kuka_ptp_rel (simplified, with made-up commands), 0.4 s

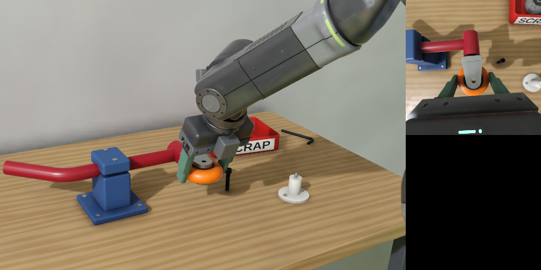R joints -26 19 108 -18 32 36, 504 111 82, 41 2 -91, 7 -100 1, 71. Torso joints 380. Base. Camera -215 488 476, 82 -43 -37, -45 -89 4

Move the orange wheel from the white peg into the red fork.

PTP_REL {A1 -0.01, A2 0.06, A3 -0.08, A4 0.00, A5 0.02, A6 0.00}
GRIP(91.7)
